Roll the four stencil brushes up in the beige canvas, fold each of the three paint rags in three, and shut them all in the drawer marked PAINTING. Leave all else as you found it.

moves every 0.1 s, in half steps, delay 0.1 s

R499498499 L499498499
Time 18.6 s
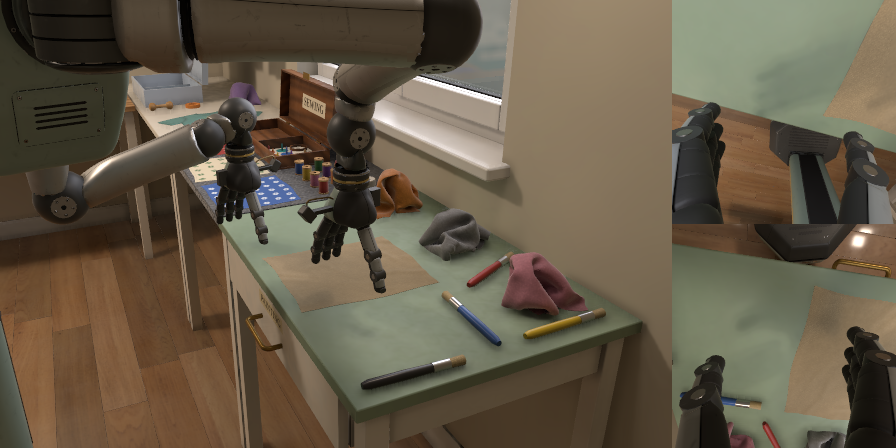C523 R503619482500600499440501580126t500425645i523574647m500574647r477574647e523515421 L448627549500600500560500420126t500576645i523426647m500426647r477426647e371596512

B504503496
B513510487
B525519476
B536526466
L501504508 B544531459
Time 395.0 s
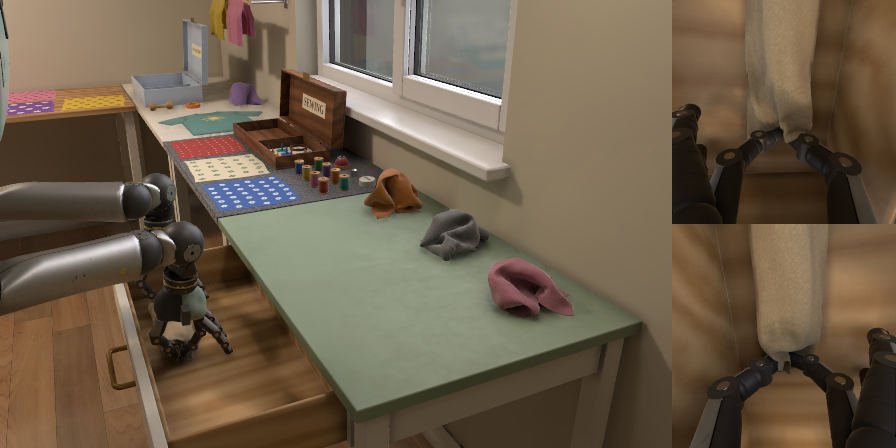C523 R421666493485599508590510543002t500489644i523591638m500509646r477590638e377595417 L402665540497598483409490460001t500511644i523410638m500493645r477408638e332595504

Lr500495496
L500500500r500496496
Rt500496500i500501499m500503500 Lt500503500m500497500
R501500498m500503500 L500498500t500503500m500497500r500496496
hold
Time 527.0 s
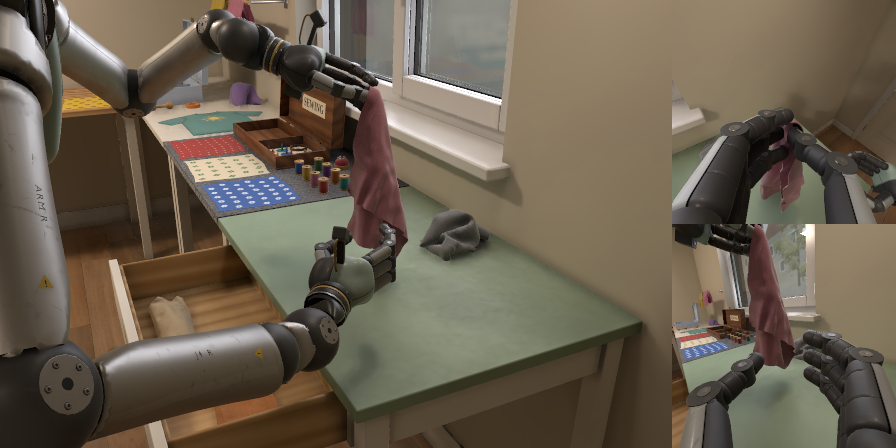C523 R506598463534487593594500465042t500469645i523529647m500529647r477529647e441572339 L510549506591533477475501403000t500510646i523500645m500493648r477500644e391560568

R493502501503522499500 L518500489498482495500
R495502504501522498500t500501500 L518502489499482497500
R497502505501522498500i500499500m500499500 L518502489498480499500m500511496
R498502508500522500500 L517500487500480500500
R499502511500522500500 L516498484501480498500
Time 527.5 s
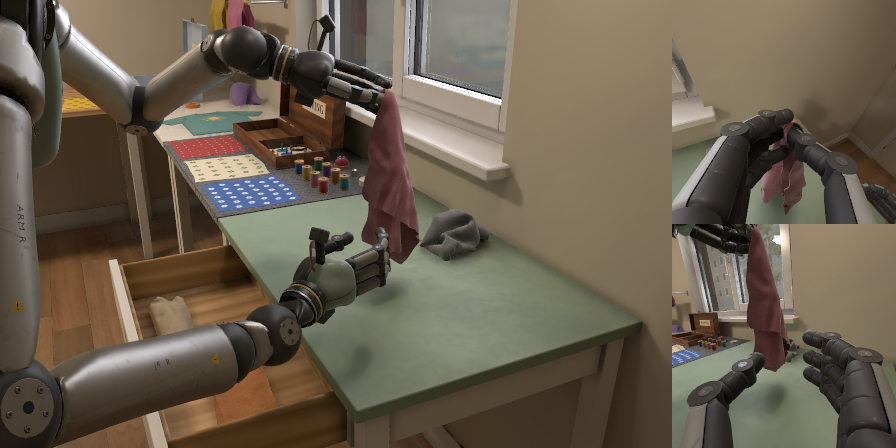C523 R506599464553486584584500447040t500470645i523528647m500528647r477528647e431578342 L515550504595531493492500400000t500510645i523500645m500493648r477500644e396567560

R501502514500522500500r500499500 L516498484501480498500
R503502515501522498500 L515500486500480500500
R505502516501524498500 L515498486500482500500
R505504516500524500500 L515500486500482500500
R505504516500522500500t500501500i500499500m500499500 L515500486499480497500
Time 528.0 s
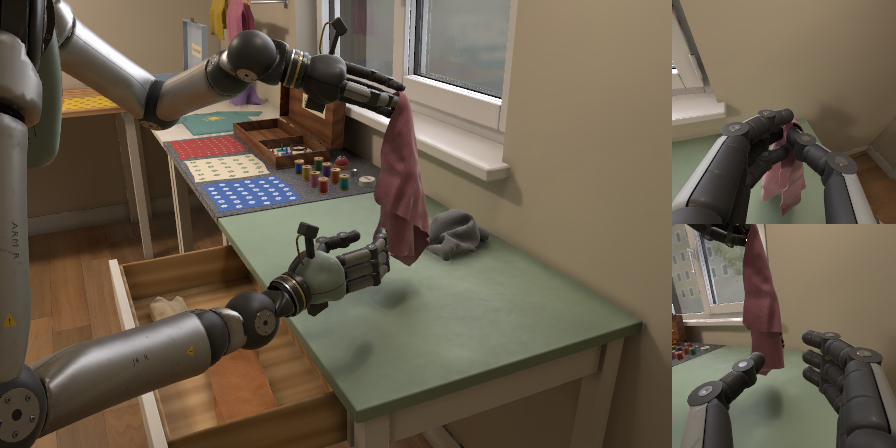C523 R507600467569485570571500430040t500470645i523528647m500528647r477528647e422585352 L520550500594531509510500400000t500510645i523500645m500493649r477500644e406564557

R505504516500522500500 L515500486499480497500
R506502517501522498500 L515500486500480500500
R505500516501522498500 L515500481499480502500
R505502516500522500500r500499500 L517500482500480500500
R505502516500522500500 L514500483500482500500t500491496
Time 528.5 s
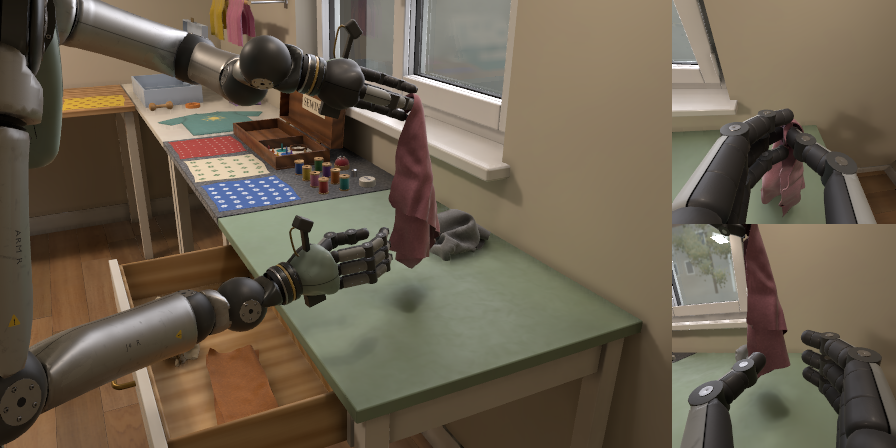C523 R510601471582484555555499417038t500471645i523527647m500527647r477528647e415592367 L525551496591531527528500404000t500509645i523500645m500493649r477500644e426541557

R506502517501522498500 L514500483500482500500
R506502517501522498500e488510569 L514500483500482500500
R506504517502524501500e490508570 L516498484500480500500
R506502517500524500500e489506572 L516500484500480500500
R505502516500522500500t500501500 L516500484500482500500
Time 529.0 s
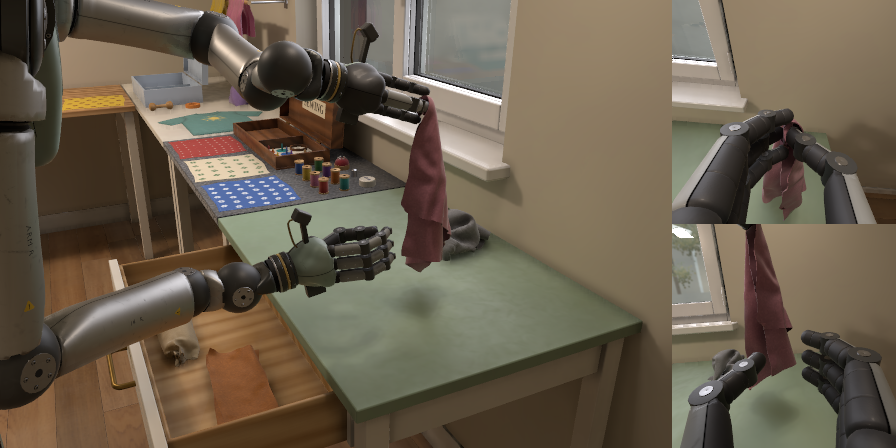C523 R512602476592483536536500407038t500471645i523527647m500527647r477527647e410595384 L530551493585530543545500411000t500509645i523500645m500493649r477500644e439531547

R505502516500522500500i500499500m500499500 L516500484500482500500
R505502516501522498500 L514500483499482502500
R505502512501518498500 L512500486500484500500
R504500509500512500500 L508498491500490500500
L503498495500494500500
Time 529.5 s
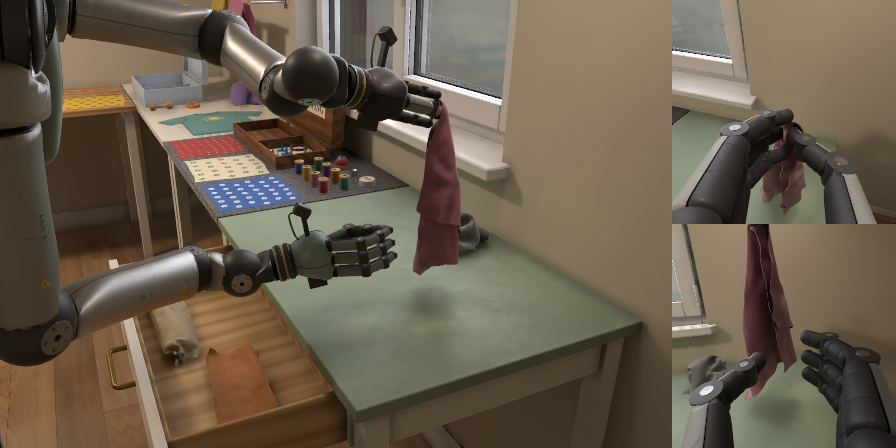C523 R515602480597482518518500402037t500472645i523526647m500526647r477527647e407595403 L534551489577531556558500419000t500509645i523500645m500493649r477500644e446529534

R497498501500502500500
L497498498
hold
hold
hold
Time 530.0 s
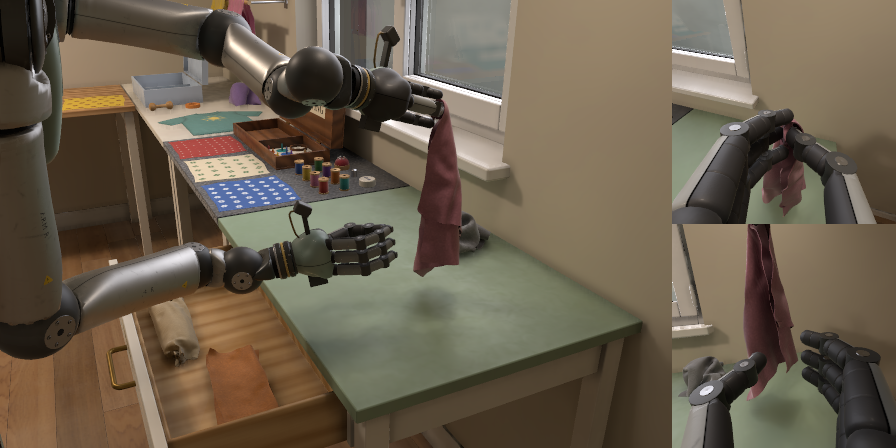C523 R515602480597482516517500401037t500472645i523526647m500526647r477527647e407595406 L535551489576531557560500420000t500509645i523500645m500493649r477500644e447529532

hold
hold
hold
hold
hold
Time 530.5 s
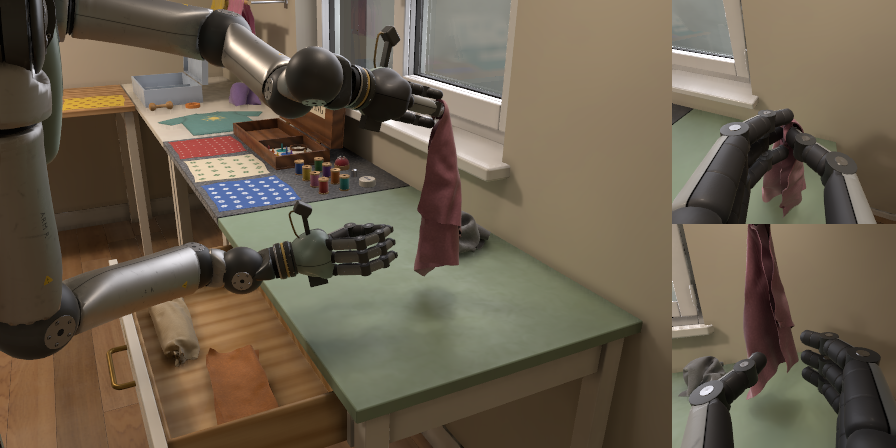C523 R515602480597482517517500401037t500472645i523526647m500526647r477527647e407595405 L535551489576531557560500420000t500509645i523500645m500493649r477500644e447529532

hold
hold
hold
hold
hold
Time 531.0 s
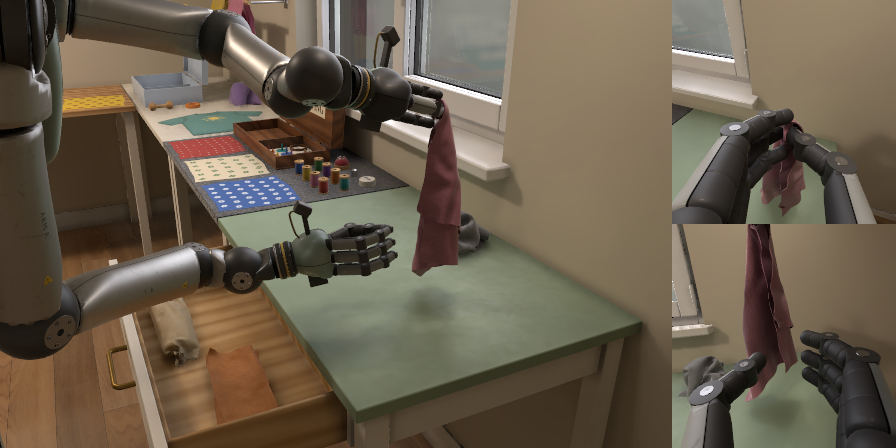C523 R515603480597482517517500401037t500472645i523526647m500526647r477527647e407595405 L535551489576531557560500420000t500509645i523500645m500493649r477500644e447529532

hold
hold
hold
hold
hold
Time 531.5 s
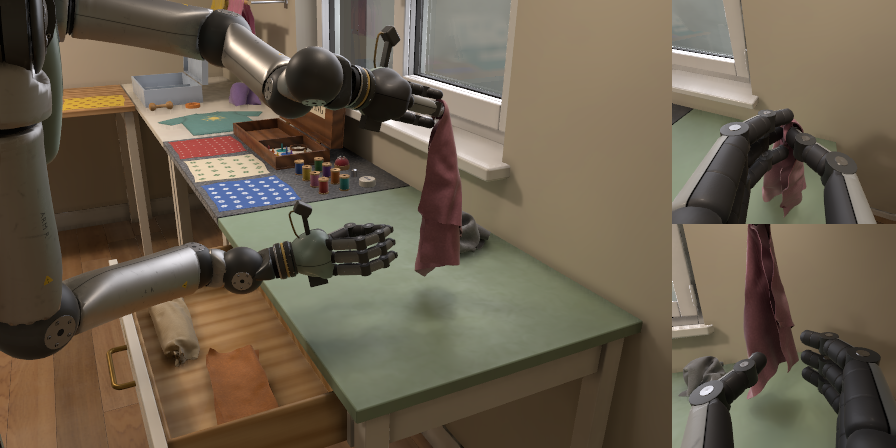C523 R515603480597482517517500401037t500472645i523526647m500526647r477527647e407595405 L535551489576531557560500420000t500509645i523500645m500493649r477500644e447529532

R506498497500502500500t500501500r500499500
R515498494500506500500t500502500i500499500m500499500r500498500
R524496490500508500500t500504499i500498500m500498500
R531496485500508500500t500502500i500499500m500499500e527500513
R533496482500510500500t500503499i500499500m500499500r500499500e532500513
R532496484500510500500t500501500i500499500m500499500r500498500e533500514
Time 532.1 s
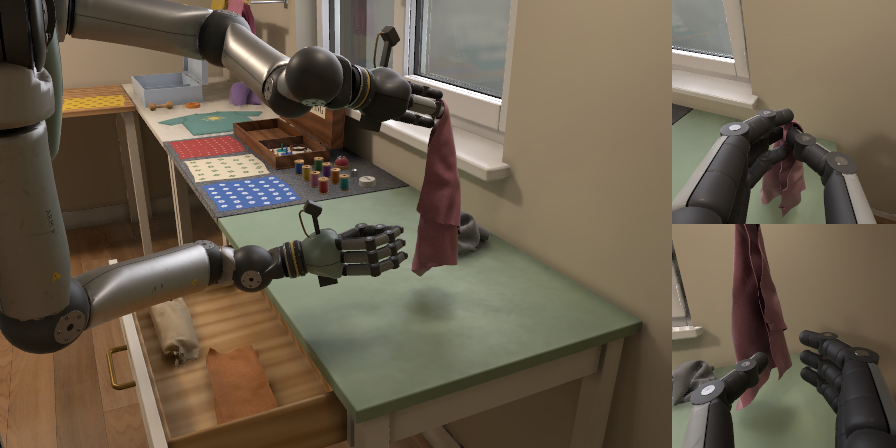C523 R520602478598482512512500401033t500474645i523525647m500525646r477525647e410595408 L535551489576531557560500420000t500509645i523500645m500493649r477500644e447529532

R531496485502510501500t500503500e531498518
R533496486500510500500t500505498i500497499m500497499r500497499e534498517
R526496494500506500500t500501500i500499500m500499500r500499500e532496516
R521496500500504500500t500498500e530496512
R517496507t500497501e527496513
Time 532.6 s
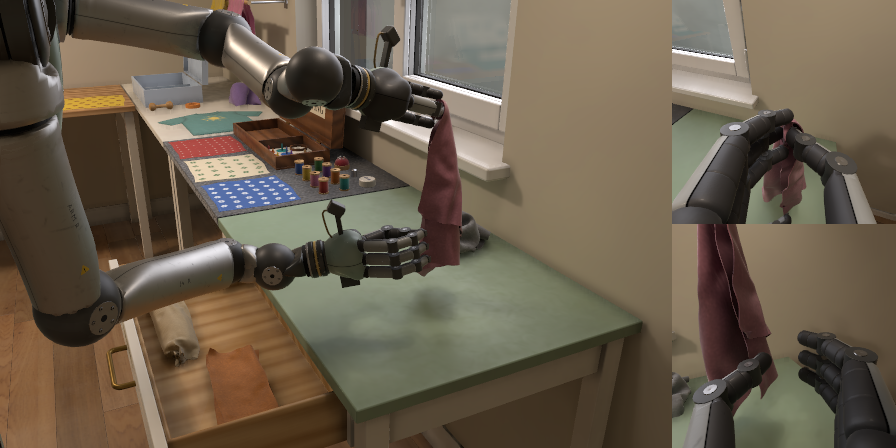C523 R529602474598482503504500400028t500478644i523523646m500523646r477522646e418594412 L535551489576531557560500420000t500509645i523500645m500493649r477500644e447529532

R515498511e525496512
R514498512e525494512
R514496512e525494512
R512496511e524494514
R512498511e523494513
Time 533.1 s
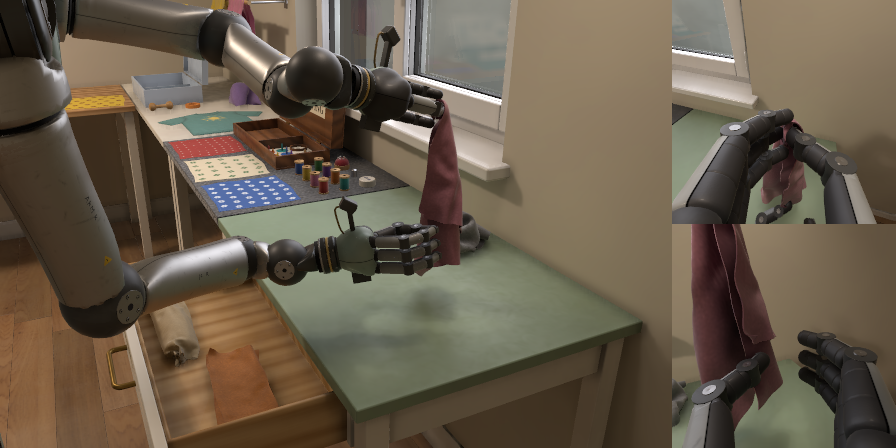C523 R534602477598482503503500400030t500475645i523523646m500523646r477523647e425593415 L535551489576531557560500420000t500509645i523500645m500493649r477500644e447529532

R510498510e522494510
R508498507e518496508
R502498501e511496504
hold
hold
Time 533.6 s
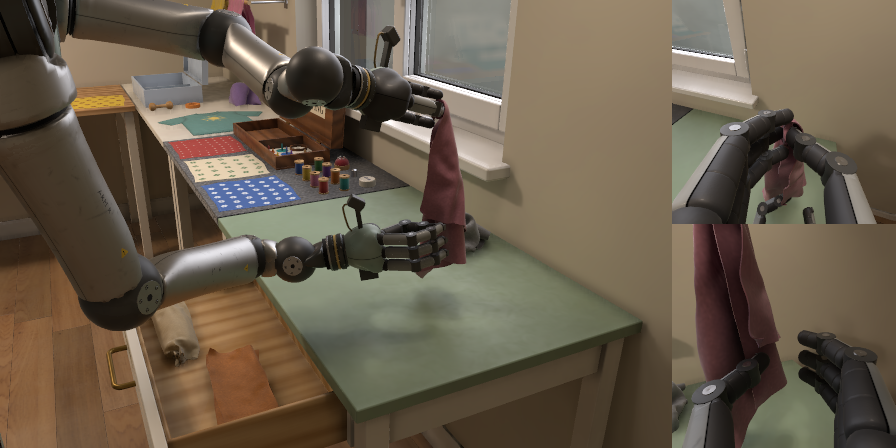C523 R536602479598483502503500400030t500475645i523523646m500523646r477523647e429592416 L535551489576531557560500420000t500509645i523500645m500493649r477500644e447529532

hold
hold
hold
hold
hold
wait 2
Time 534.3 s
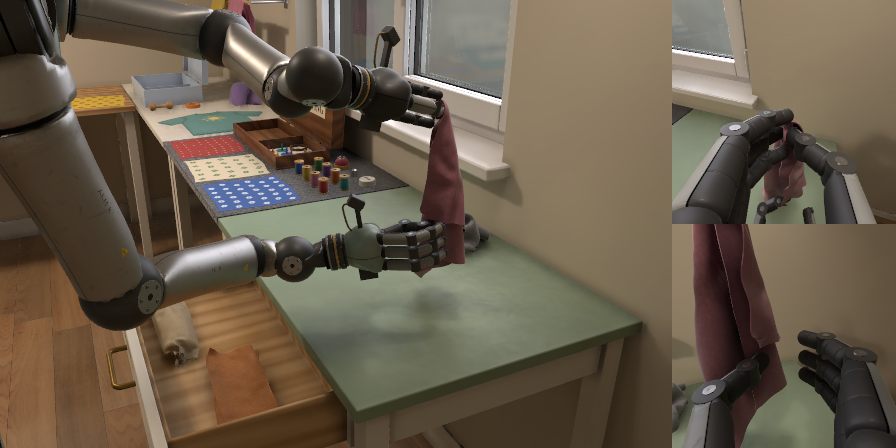C523 R536602479598483503503500400030t500475645i523523646m500523646r477523647e429592416 L535551489576531557560500420000t500509645i523500645m500493649r477500644e447529532

hold
R501496503
R504494505t500501500i500499500m500499500
R506490506
R504486505r500499500
R501482503t500502500
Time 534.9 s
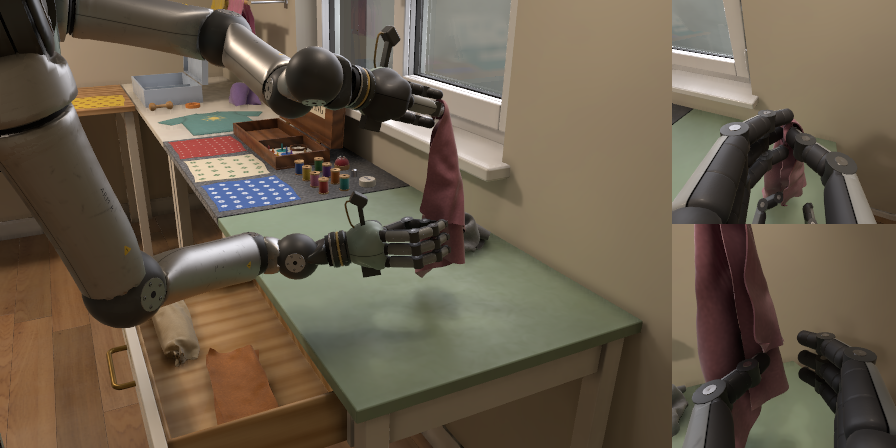C523 R538600480598483503503500400029t500476645i523523646m500523646r477523647e430592417 L535551489576531557560500420000t500509645i523500645m500493649r477500644e447529532

R499480502t500505499i500498500m500498500r500497500
R496482502t500502500r500498500
R496482502t500503500
R497480501t500500501r500499500
R497480501t500501500
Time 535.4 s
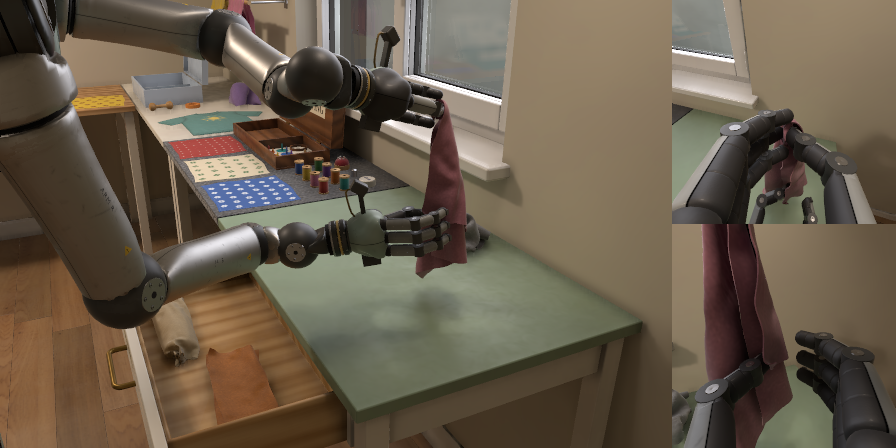C523 R538596481598483503503500400024t500479645i523521646m500521646r477520647e430592417 L535551489576531557560500420000t500509645i523500645m500493649r477500644e447529532

R493484501t500504499i500498500m500498500r500497500
R490488501t500503500
R489492503t500503500i500496500m500496500r500496500
R490496501t500499500i500501500m500501500r500499500
R493498501t500503499i500498500m500499500r500498500
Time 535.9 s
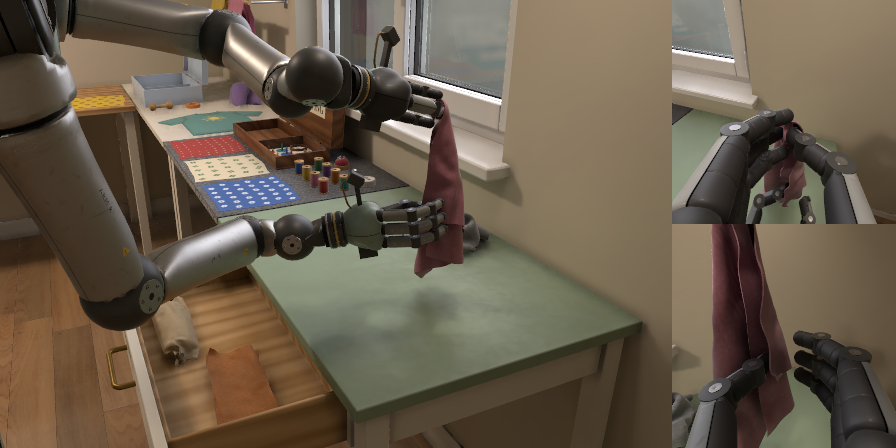C523 R536593482598483503503500400019t500482645i523518646m500518646r477517647e430592416 L535551489576531557560500420000t500509645i523500645m500493649r477500644e447529532

Rt500501500i500499500
Rt500500501i500500501m500501500r500499500
Rt500503500i500499500m500498500r500498500
Rt500506498i500497499m500496499r500496499
Rt500501500i500498500m500499500r500499500
